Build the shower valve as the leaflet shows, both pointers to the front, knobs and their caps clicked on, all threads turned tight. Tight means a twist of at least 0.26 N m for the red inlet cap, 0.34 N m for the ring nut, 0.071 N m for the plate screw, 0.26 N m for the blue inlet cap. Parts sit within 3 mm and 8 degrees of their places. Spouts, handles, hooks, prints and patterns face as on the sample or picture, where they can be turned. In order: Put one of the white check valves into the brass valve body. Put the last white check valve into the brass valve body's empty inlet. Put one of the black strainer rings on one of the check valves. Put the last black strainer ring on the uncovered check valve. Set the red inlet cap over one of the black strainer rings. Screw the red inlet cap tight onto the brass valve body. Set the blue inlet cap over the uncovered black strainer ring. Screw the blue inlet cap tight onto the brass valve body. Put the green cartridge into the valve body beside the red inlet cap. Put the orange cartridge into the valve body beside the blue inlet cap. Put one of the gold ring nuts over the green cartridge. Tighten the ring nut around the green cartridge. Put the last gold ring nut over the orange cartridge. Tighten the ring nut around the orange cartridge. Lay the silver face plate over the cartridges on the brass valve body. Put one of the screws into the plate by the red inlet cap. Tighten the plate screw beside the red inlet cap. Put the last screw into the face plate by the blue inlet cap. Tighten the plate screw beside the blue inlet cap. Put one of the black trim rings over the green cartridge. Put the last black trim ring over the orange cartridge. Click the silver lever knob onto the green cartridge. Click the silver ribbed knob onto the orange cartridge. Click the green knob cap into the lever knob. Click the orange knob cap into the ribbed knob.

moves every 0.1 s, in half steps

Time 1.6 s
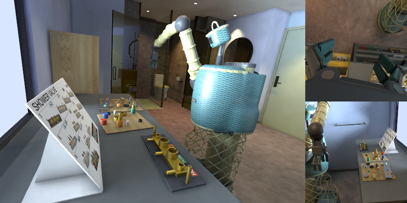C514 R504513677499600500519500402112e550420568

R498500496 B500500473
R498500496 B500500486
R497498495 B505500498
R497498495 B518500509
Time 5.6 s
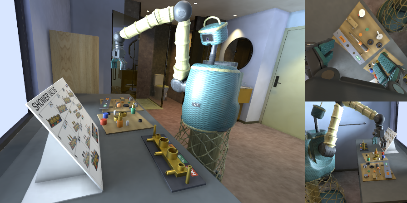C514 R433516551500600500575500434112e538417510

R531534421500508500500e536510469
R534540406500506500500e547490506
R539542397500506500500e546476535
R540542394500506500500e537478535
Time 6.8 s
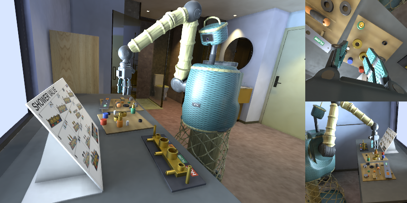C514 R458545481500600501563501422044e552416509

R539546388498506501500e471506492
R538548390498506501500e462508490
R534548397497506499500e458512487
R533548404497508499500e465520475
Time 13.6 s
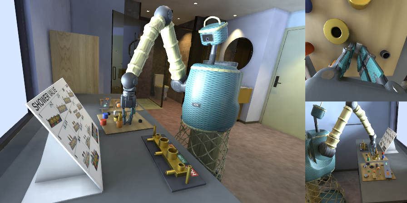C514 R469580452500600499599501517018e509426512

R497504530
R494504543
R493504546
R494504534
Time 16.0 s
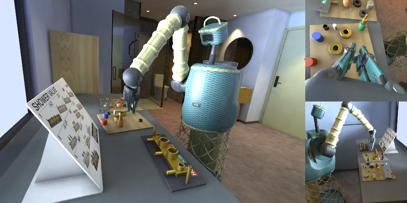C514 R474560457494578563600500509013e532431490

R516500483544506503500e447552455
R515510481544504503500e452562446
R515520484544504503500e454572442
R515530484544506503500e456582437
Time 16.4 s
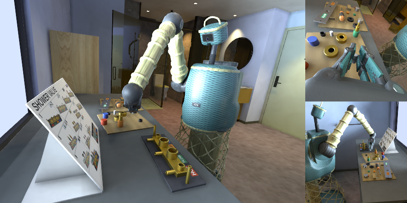C514 R477562454495553585600501505013e522443479

R510536484543506501500e470590430
R507540488538504500500
R505538491531504500500
R504530494522502500500
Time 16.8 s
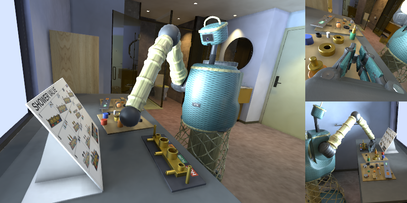C514 R479570451499529596600501501013e518461466

R501522497515502499500
R502512499
hold
R500498500
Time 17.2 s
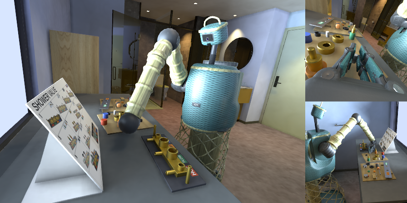C514 R479573451499524597600500501013e518467462

hold
hold
hold
R500502500
R500506500
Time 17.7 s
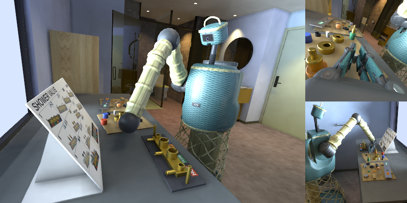C514 R479572451499525597600500501013e518467462

R500508500
R500510500
R500510500
R502510499
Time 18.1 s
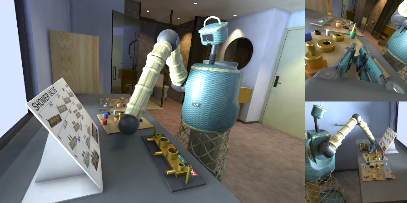C514 R478575451499525597600500501013e517468462

R502510499
R501510502
R501510502
R500500500
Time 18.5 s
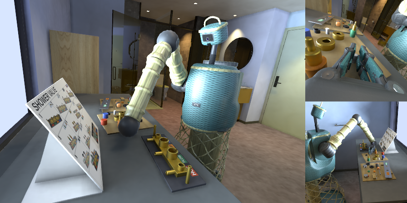C514 R479576451499525597600500501013e517469461

hold
hold
hold
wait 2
R501500502500500500520
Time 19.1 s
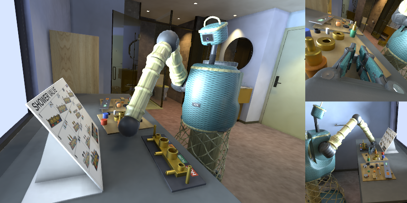C514 R479576451499525597600500501013e517469461

hold
hold
hold
hold
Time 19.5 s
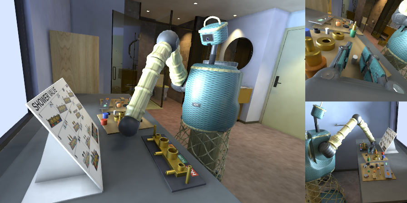C514 R479577451499525597600500501033e517469461

hold
hold
R501494502494500501500
R499490503485500501500
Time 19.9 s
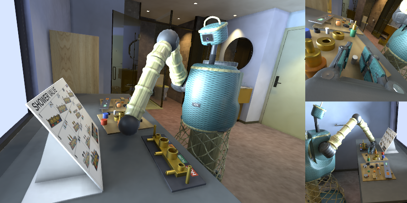C514 R479576451499528596600500501033e517468462

R501482506476500501500
R500480509469500500500
R500474509464500500500
R501472511460500499500
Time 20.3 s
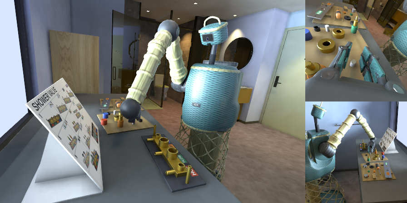C514 R479571453499550587600501501033e517455471

R500472509458500500500
R500474509456500501500
R500476509455500499500
R500478509457500499500
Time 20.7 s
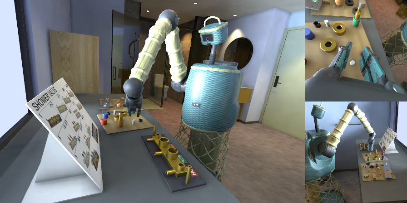C514 R479566455498576565600501501033e516437489

R502482508457500499500
R501486506457500499500
R501490506458500500500
R500494509458500500500
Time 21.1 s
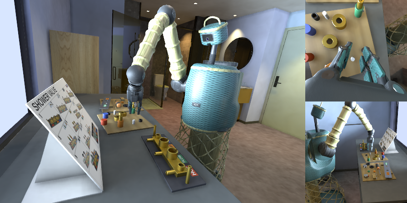C514 R479563456499591542600501501033e514425509

R500500509457500499500
R501506506457500499500
R500510504464500500500
R500512504471500501500
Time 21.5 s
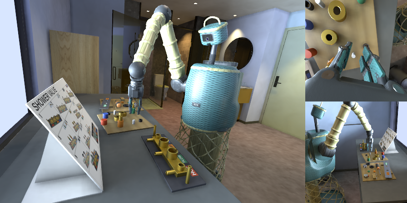C514 R479565457499600510600501501033e508420527

R502512504478500500500
R501508502484500499500
R500504500
hold
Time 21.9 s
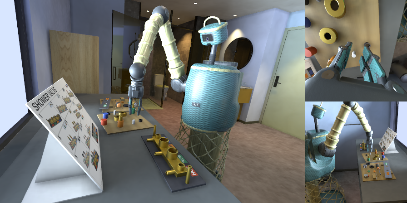C514 R479566458499600500600501501033e505419534

hold
hold
R499494489500516500494
R499492476498534501500
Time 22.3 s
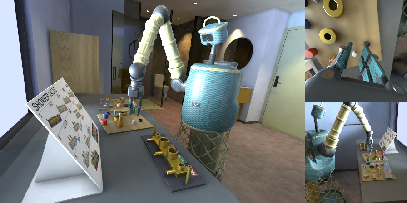C514 R478565456500600500600500492027e506419533

R500500467498548501500e528500457
R500514469500556500500e531506445
R499520480500550500500e528506448
R500518491501540502500e522504463
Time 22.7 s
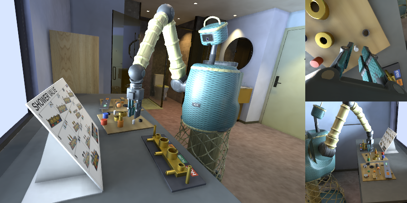C514 R478568451500600500590500456027e513420522

R500510500501522502500e511502481
Re505500496
hold
hold
hold
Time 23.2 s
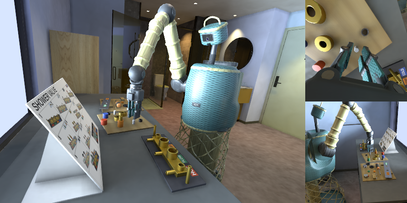C514 R478569451499600500587501451027e515420520

hold
R500508500
R500518500499500498500
R502526499
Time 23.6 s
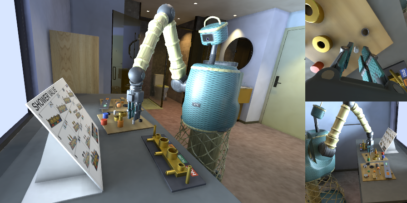C514 R478572451500600500587500451027e513421519

R500526500
R500518500
R502508499
hold
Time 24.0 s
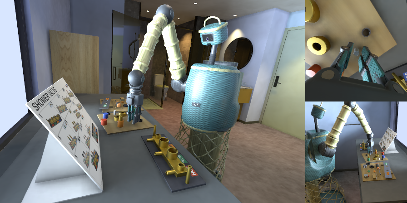C514 R478575451500600500587500451027e512423516

hold
R500500500500500500473
hold
hold
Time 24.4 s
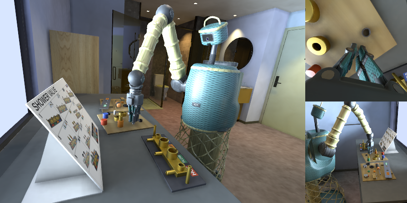C514 R478575451500600500587500451010e512423516

hold
hold
hold
R501482497
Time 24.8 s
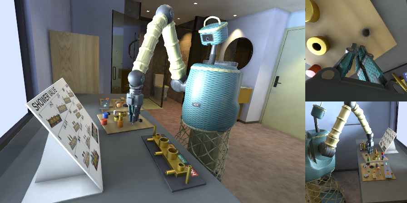C514 R478575451500600500587500451009e512423516

R505464493
R512448479500504500500
R521444461501508502500
R536452432501512502500
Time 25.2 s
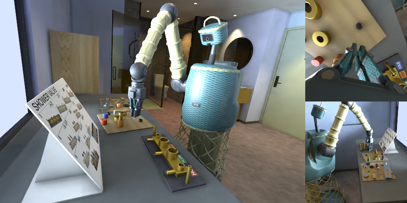C514 R482564444499600500585501447009e518419519

R549462408500514500500
R556478395500514500500
R559490392499514498500
R560496391499516498500
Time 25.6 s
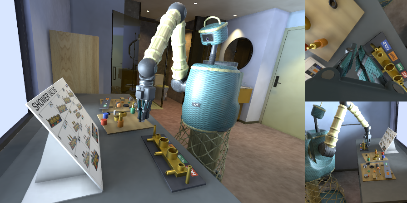C514 R493559424499600501579501439009e529422506

R559498392498516501500
R560498389498514501500
R560498389498514501500e513536440
R558498390497514499500e483540451
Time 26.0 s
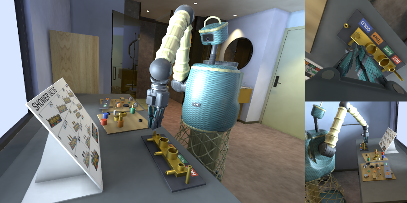C514 R506558400499600501572501430009e538429490

R558498390497514499500e474546450
R560498391497514499500e477552447
R560498391498514501500e480554445
R555502398498514501500e476560445
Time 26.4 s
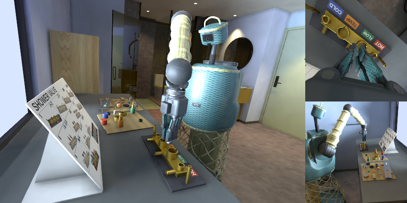C514 R521558373499600501563501422009e534440478

R550506407497516499500e469564446
R540514423497516499500e467562454
R529520441498514501500e482552462
R517522465498512501500e492536475
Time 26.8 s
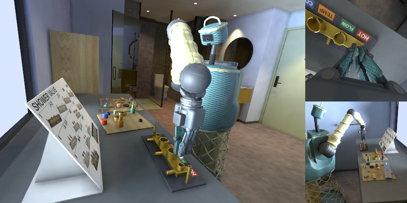C514 R529561357499600501553501415009e529454467

R508520485497508499500e493520486
R503510496497504499500e493508495
R500504500500502500500
hold
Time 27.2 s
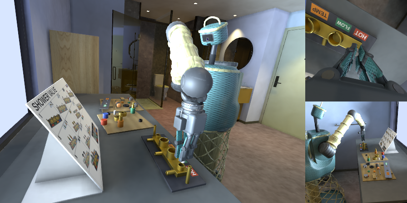C514 R530563356500600500550500414009e528457466

hold
R497506504
R496512506
R498520505
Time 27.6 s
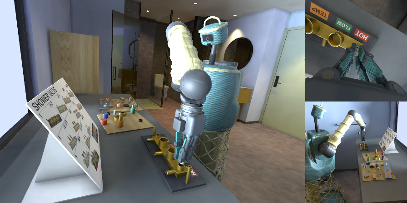C514 R530565357500600500550500414009e527457466

R501524502
R500524500
R500522500
R500520500
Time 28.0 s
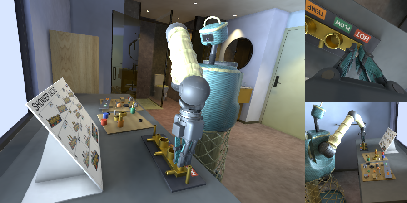C514 R529570357500600500550500414009e527458464

R502518499
hold
hold
hold
R500514500499500498500
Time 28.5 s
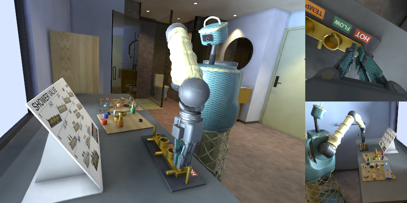C514 R529571357500600500550500414009e527459464

R500520500
R502524499e488512494
R502528499e484516494
Re488516493
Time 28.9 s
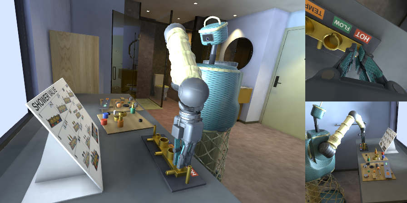C514 R529571357500600499550499414009e525459464

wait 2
R502532499
R502534499
R502536499
R502538499
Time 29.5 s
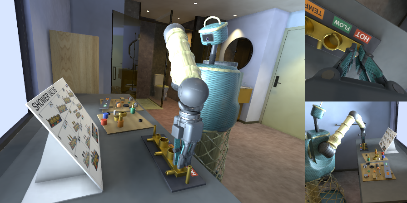C514 R529571357500600499550499414009e525460464

hold
hold
R502544499
R502548499
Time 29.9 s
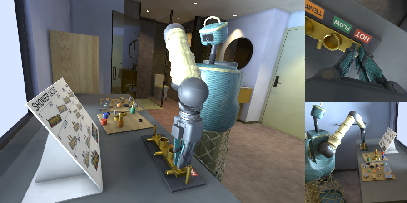C514 R529571357500600498550498414009e524460464

R502550499
R502552499
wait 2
R501534497
R501518497
R502508499
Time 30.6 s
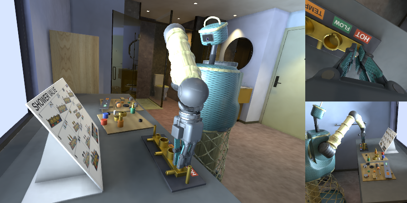C514 R529571357500600500550499414009e525460464

R502500499500500500516
hold
hold
hold
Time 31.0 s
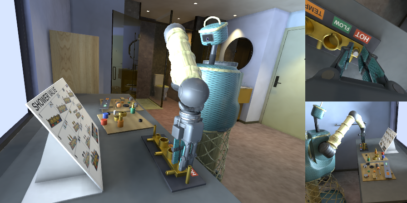C514 R530571357500600500550499414025e525459464

hold
R500500500
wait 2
R500492500
R500484500
R498478501
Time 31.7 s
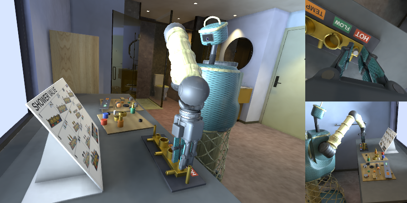C514 R529569357500600500550499414025e525458465

R498480501
R500486500
R500492500
hold
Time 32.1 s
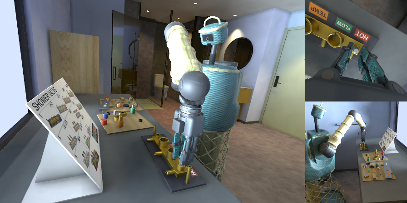C514 R529566357500600500550499414025e525457466

hold
R500500500500500500475
hold
hold
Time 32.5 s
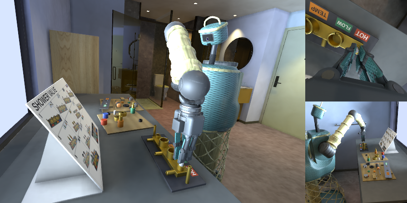C514 R529565357500600500550499414011e525457466

hold
R500502500
R500506500
R500510500
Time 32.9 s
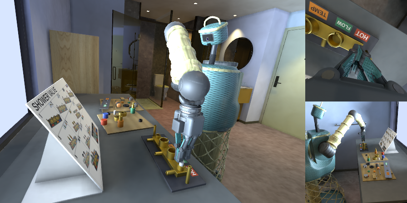C514 R529566357500600500550499414000e525457466

R501514502e496508495
R503518501e496508495
R500516500e497508495
R500512500e498506496
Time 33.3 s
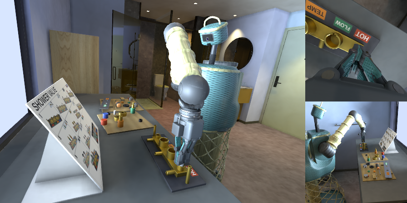C514 R529569357500600500550499414000e525459465

R500512500e498506496
Re500506496
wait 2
R500518500
R500524500
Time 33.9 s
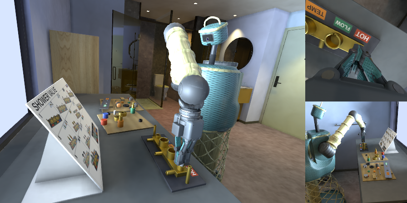C514 R529569357500600499550499414000e525459465

R500530500
R500536500
R500540500
R500542500
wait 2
R500546500
R500548500
R500550500
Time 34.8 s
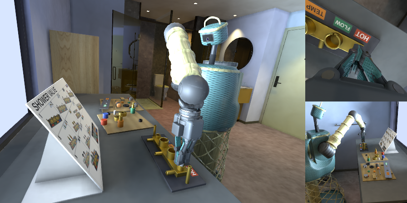C514 R529569357500600498550498414000e525459465

R500552500
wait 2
R499534498
R499518498503500501524
R500504500
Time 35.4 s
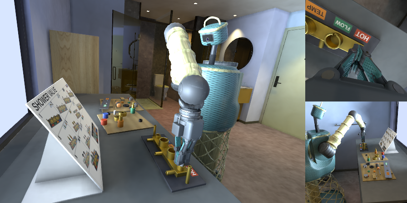C514 R529568357500600499550499414006e525459465

R500494500
R500494500
hold
hold
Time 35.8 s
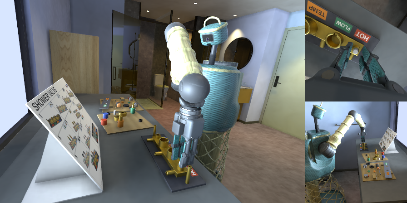C514 R529568357500600499550500414030e526458465

hold
hold
R500500500
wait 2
R495488509e488492508
R485474520500502500500
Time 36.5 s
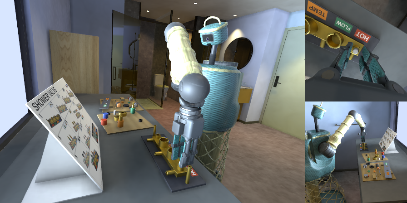C514 R529567357500600500550500414030e525457466

R471468541500504500500
R459472562502506499500
R444478582502510499500
R433482597500514500500e461444575
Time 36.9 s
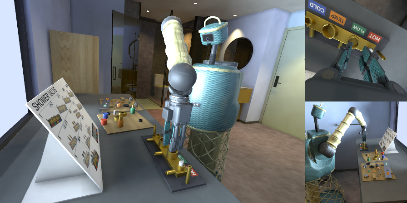C514 R520561371500600500546500411030e520447477

R429484606500514500500e457446581
R426488609502514499500e460450582
R428488608502514499500e464454582
R428488608503514501500e467458583
